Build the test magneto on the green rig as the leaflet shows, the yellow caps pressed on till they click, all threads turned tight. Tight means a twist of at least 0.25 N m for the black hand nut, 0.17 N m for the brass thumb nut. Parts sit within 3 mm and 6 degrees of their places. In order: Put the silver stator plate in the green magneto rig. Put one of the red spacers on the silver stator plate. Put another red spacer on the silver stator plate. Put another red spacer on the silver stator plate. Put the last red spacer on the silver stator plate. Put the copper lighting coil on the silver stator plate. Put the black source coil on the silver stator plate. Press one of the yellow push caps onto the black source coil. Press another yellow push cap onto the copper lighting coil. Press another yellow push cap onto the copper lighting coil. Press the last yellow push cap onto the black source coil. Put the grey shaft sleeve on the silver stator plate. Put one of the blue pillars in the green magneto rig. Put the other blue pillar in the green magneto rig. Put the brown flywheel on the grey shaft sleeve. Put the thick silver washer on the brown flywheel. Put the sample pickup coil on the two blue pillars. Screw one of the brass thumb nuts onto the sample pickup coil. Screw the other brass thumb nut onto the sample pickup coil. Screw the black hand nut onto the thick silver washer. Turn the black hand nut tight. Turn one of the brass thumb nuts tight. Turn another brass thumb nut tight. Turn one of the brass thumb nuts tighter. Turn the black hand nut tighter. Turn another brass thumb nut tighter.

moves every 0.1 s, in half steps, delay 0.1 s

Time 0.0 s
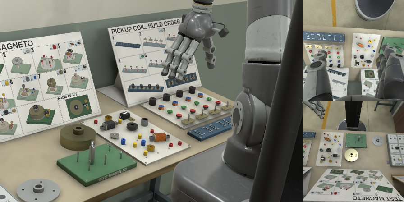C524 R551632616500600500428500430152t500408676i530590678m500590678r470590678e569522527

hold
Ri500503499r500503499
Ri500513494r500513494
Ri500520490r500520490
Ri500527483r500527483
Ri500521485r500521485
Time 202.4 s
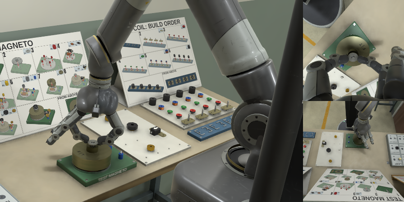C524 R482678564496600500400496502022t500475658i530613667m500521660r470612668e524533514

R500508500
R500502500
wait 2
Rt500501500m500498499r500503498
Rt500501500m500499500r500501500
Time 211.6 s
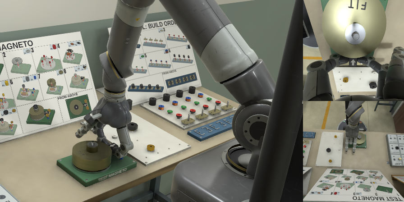C524 R495689577502600507432496573022t500475658i530617664m500520660r470611668e513542515

Ri500504497m500506500r500506495
Ri500506495r500509493
Rt500499500r500509492
Ri500505496r500509493
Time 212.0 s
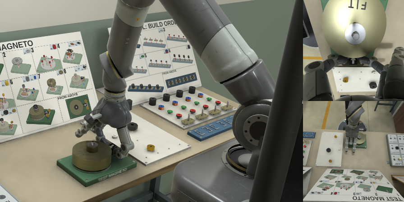C524 R495689577502600507432496573032t500471658i530621661m500526660r470616664e513542515

R500498500i500503497r500505496
R500484500r500505496
R502468500500502500500i500503497r500505496
R507460504500512502500i500504496e510482478
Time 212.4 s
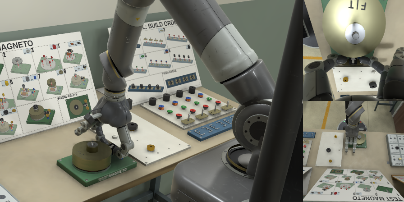C524 R495687577502600506432496573033t500471658i530621660m500527660r470622660e515540514

R516464510500526502500e505488481
R526480519500546500500
R539498526498564500500i500505496
R545508527498572501500
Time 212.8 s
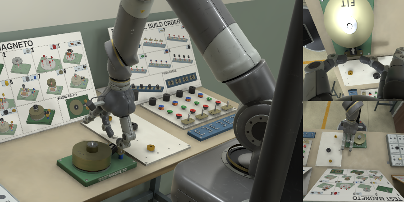C524 R500681580502600506454496589033t500471658i530622660m500527660r470624657e514539512

R546510530500574502500i500502498
R547508528501574502500
R547508528501574502500
R547508528501574502500
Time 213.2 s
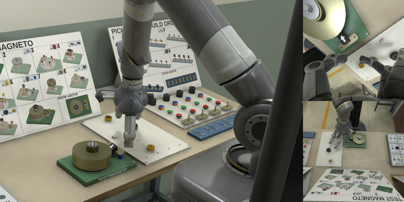C524 R510683586503600504510496599033t500471658i530625657m500527660r470624657e510544515

R547508528501574502500e478530515
R544508529501572502500e478532515
R543508527501570502500e479532518
R541508525502564500500e484530517
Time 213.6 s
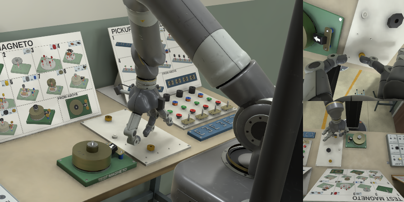C524 R520685592503600502562496578033t500471658i530625657m500527660r470624657e506550518

R534510521502554500500e486528517
R519518513502534500500
R510524509502516500500
R504518501
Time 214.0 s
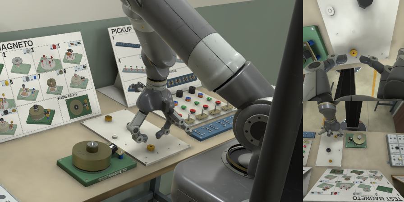C524 R526688596503600502585496552033t500471658i530625657m500527660r470624657e503556522

R502504500500500500500
hold
R500500500
R500504500
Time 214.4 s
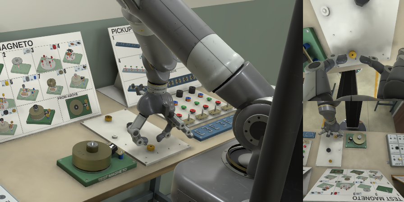C524 R526689596503600502586496551033t500471658i530625657m500527660r470624657e503556522

R500516498
R501528496
R501530496
R500524498
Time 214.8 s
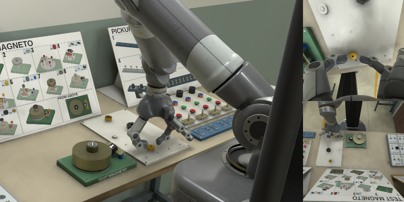C524 R526694596504600502586496552033t500471658i530625657m500527660r470624657e502559524

R500512500
hold
hold
Rt500504500m500495500
R500502500500498498500t500505500
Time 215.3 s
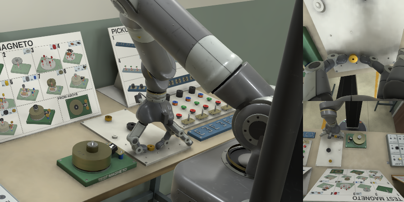C524 R526696596503600502586496552032t500471658i530625657m500527660r470624657e502560525

Rm500495500
R502500500500500500500m500495500
Rt500502501m500495500
Rt500499500m500495500
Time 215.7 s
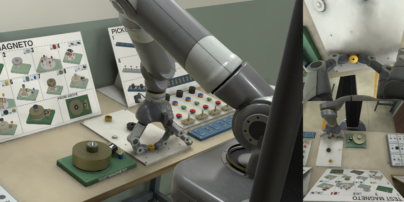C524 R527696596504600502585496552022t500475658i530625657m500520661r470624657e502560525

Ri500499501m500498499r500499501
Rt500500499i500496504r500497503
Ri500494505r500496503
Rt500502500i500496503m500498499r500497503
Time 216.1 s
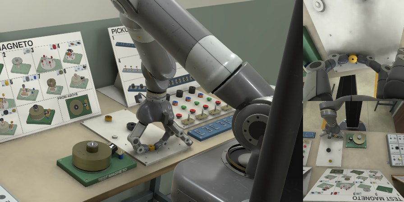C524 R527696596504600502585496552021t500475657i530621660m500519660r470622660e502560525

Ri500497502r500498502
R500494500i500497502r500496503
R498486500r500498501
R494476499500502500500
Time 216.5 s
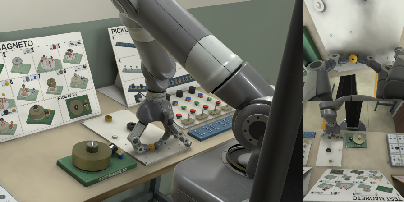C524 R526694596504600502585496552020t500475658i530617663m500519660r470615665e502559524

R487470495500506500500
R470472489500514500500
R451476482500522500500
R433476478500528500500
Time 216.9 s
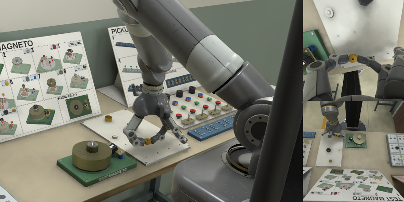C524 R520688593504600502590496543020t500475658i530617663m500519660r470614666e500557517

R422474473498532500500e466518436
R420474472498534500500e466522436
R422478473500532500500e474518444
R433484478500528500500
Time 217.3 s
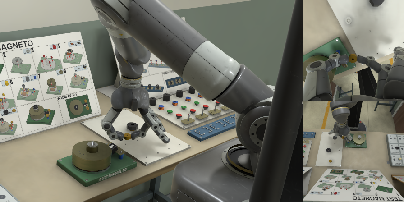C524 R503683587504600501598496519020t500475658i530617663m500519660r470613666e494561504

R447490481500522500500
R466506488500514500500
R483516494500508500500
R496514499
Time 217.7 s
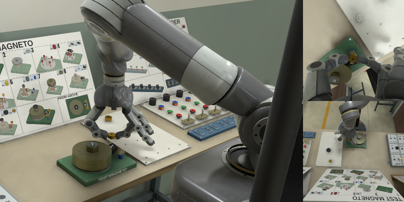C524 R495684584505600501600495506020t500475658i530617663m500519660r470613666e491564499

hold
R500500500
hold
hold
hold
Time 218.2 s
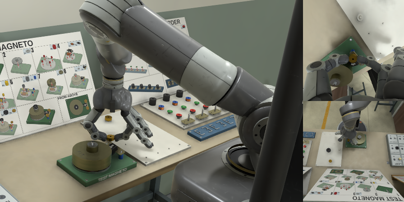C524 R495684584505600501600495506020t500475658i530617663m500519660r470613666e490565499

R502506500
R502514500
R500516500
R500514500
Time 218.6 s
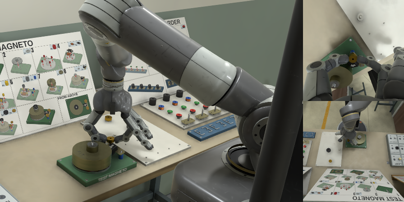C524 R495687584505600500600495507020t500475658i530617663m500519660r470613666e490566500

R500510500
hold
R500502500
hold
